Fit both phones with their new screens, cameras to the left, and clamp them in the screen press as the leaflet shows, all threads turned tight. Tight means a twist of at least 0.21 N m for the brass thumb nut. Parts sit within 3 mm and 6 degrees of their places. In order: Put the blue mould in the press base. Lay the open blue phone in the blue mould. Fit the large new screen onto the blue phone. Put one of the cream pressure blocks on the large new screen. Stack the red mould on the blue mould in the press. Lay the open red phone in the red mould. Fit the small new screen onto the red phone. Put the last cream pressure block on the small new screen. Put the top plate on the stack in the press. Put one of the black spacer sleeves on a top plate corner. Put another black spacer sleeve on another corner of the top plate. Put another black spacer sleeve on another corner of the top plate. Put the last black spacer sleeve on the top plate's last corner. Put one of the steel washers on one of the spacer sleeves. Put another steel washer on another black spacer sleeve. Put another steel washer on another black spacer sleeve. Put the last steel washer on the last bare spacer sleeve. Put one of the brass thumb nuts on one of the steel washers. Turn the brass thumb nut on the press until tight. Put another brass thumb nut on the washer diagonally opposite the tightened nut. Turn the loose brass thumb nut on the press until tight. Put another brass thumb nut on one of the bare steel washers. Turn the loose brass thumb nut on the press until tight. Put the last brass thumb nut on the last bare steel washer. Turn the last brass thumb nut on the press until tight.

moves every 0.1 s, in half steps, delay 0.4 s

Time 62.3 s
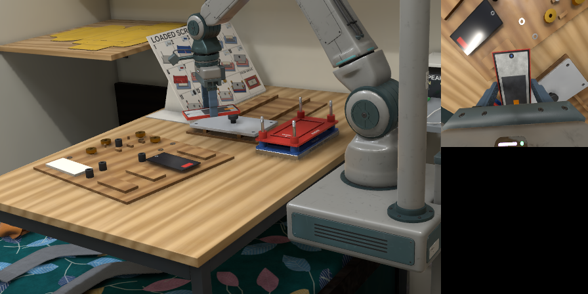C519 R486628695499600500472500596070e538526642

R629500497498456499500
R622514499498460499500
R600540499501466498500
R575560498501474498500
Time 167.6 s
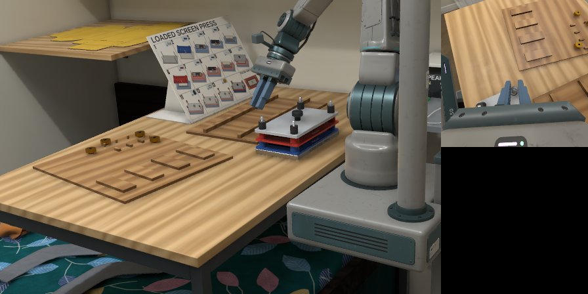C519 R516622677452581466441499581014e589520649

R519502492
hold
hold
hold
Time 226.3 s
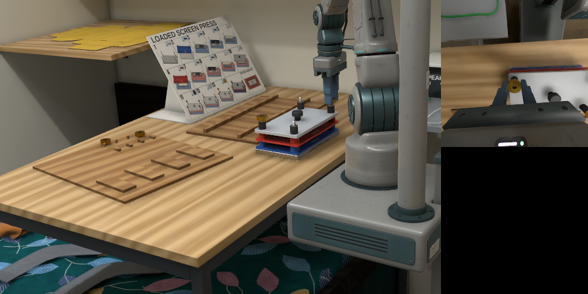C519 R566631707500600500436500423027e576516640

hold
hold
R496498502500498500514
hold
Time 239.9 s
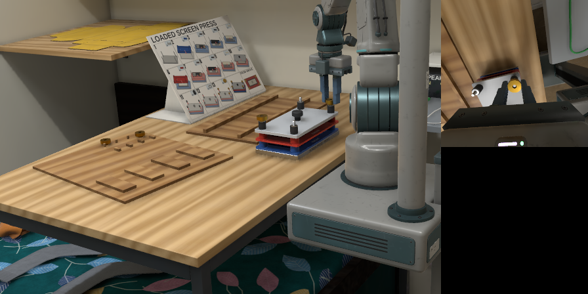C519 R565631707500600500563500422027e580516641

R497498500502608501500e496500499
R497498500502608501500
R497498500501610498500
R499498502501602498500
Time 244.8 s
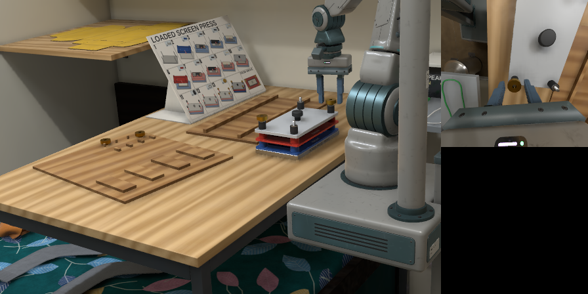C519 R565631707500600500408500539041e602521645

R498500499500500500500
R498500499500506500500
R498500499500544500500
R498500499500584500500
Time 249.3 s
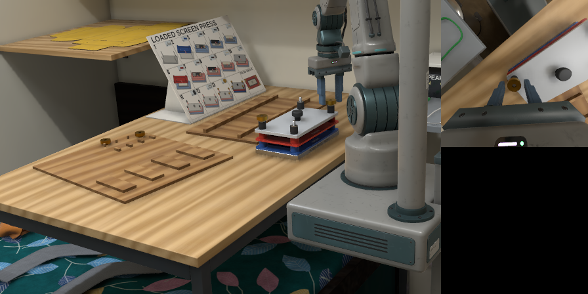C519 R565631707500600500408500461041e574516640

R500500500500392500500
R500500500499392502500
R498500499499392502500
R500500500500390500500e518500504
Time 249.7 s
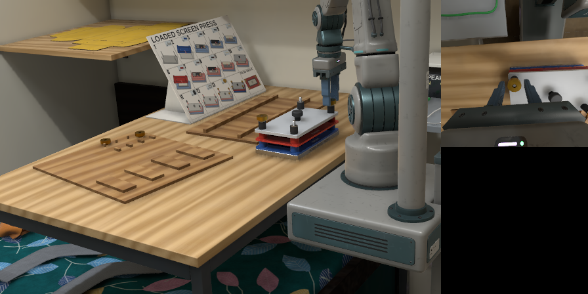C519 R565631707500600500452500412041e576516640

R500500500500390500500
R500500500500392500500
R498500499498392499500
R498500499498392499500
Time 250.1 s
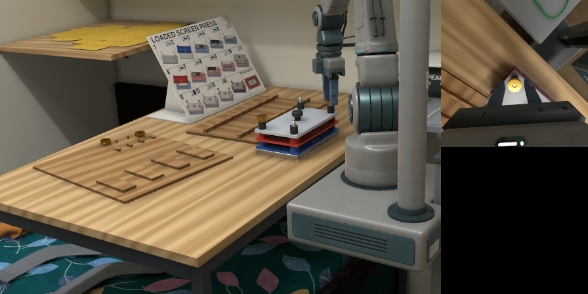C519 R565631707500600500528500404041e578516640

R502500501500392500500
R502500501499390502500e520504503
R500500500500390500500
R500500500500392500500
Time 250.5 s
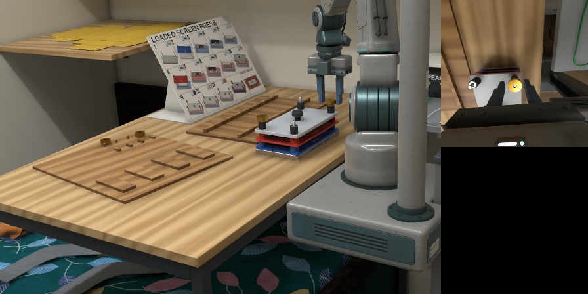C519 R565631707500600500588500452041e581516641

R498500499500392500500
R500500500498392499500e522504504
R500500500498398499500
R502500501500434500500
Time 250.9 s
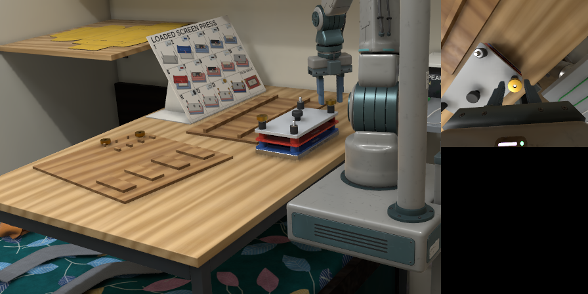C519 R565631707500600500596500529041e584517641

hold
hold
R500500500500500500460
hold
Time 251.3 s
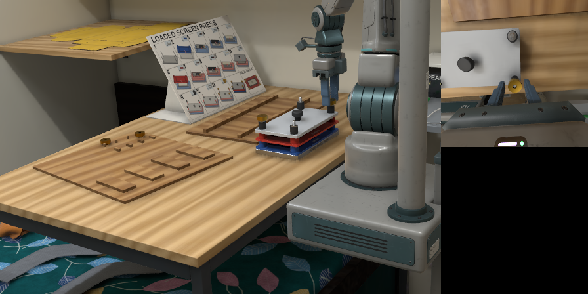C519 R565631707500600500543500590041e588518642

hold
hold
R498500499500508500500
R498500499500546500500
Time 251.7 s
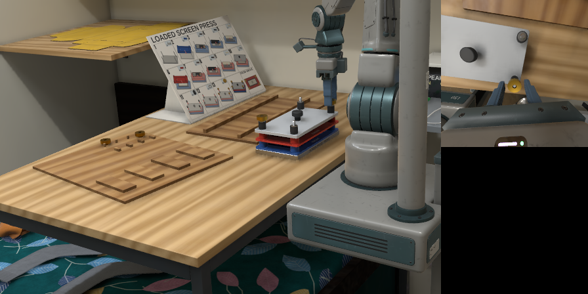C519 R565631707500600500539500592030e589518642

R498500499500586500500
R498500499500608500500
R498500499500612500500
R498500499500612500500
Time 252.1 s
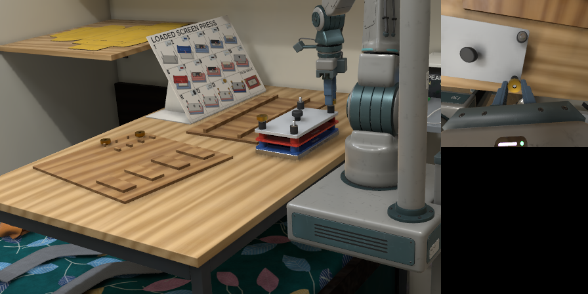C519 R565631707500600500540500591027e588518642

R498500499500612500500
R498500499501612498500e490498497
R498500499501612498500
R498500499500612500500
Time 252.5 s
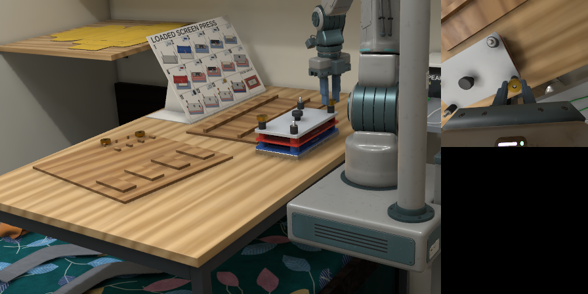C519 R565631707500600500589500545027e584517642

R498500499500612500500
R498500499501612498500
R498500499501612498500
R498500499501612498500
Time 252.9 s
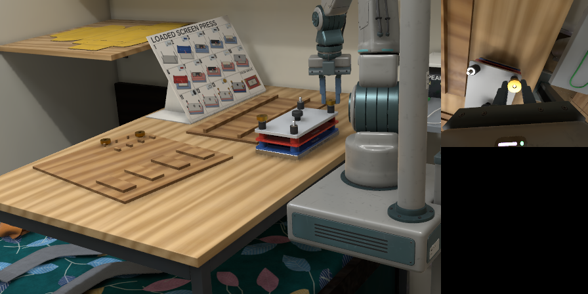C519 R565631707500600500594500467027e582517641

R498500499502612501500
R497500500502612501500
R497500500502612501500e494498498
R497500500501612498500
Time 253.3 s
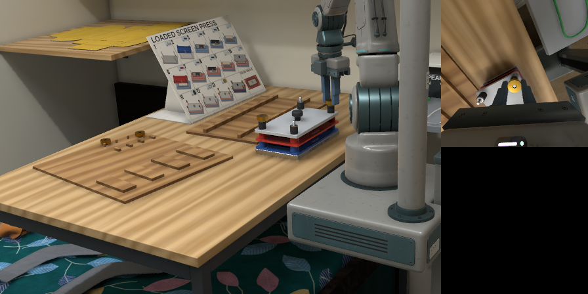C519 R566631707500600500532500405027e578516641

R497500500501612498500
R497500500503614500500
R499498502502606501500
R499498502500570500500
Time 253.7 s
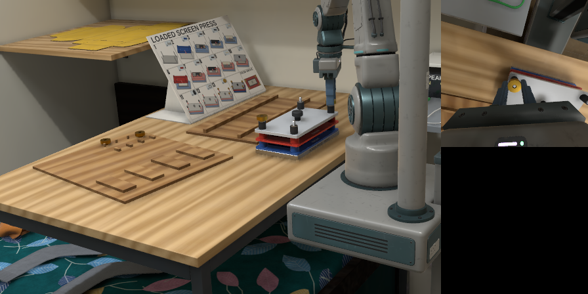C519 R566631707500600500463500407027e576516640

R500498500500530500500
hold
hold
R498500499500502500514
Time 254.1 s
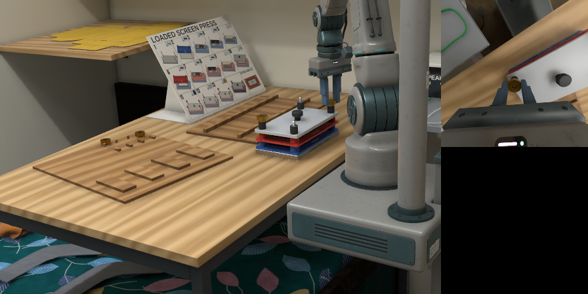C519 R565631707500600500409500459028e574516640

hold
hold
hold
R497490500500498500500
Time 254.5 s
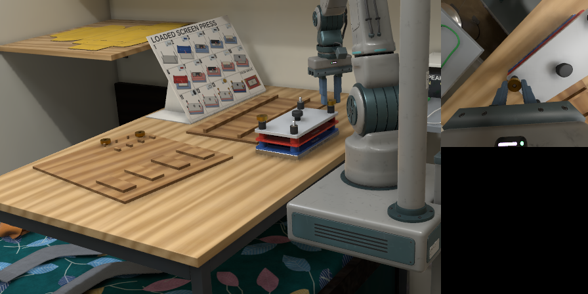C519 R565631707500600500404500471028e573516640

R489474501500492500500
R466464504498474499500
R438468508498450499500
R412482512497430498500
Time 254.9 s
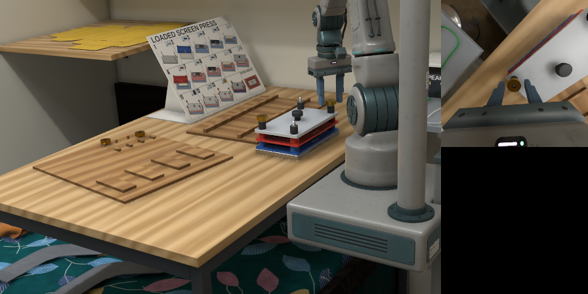C519 R565631707500600500404500471042e573516640

R396496516497416498500e483512532
R386504515497410498497
R385508517497408498500
R384512516498408499500
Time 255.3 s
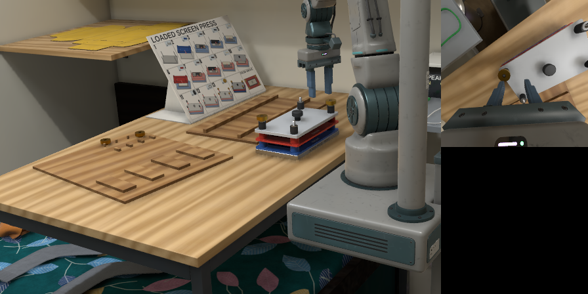C519 R556625708501600500414500448042e572515638

R385516517498408499500
R385518517500408497500
R384518518500408497500e460538555
R384516518502408497500e460542555
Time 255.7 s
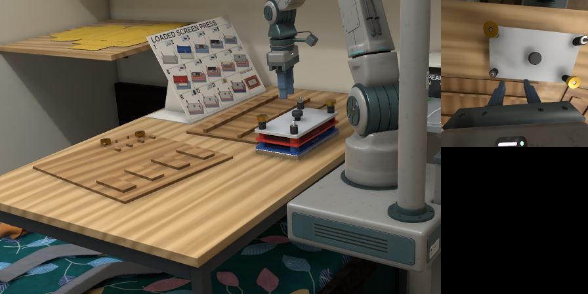C519 R533626712504600499464500407039e567519646

R386516520502408497500
R385516517502408497500
R382518517501408498500
R384516518501408498500
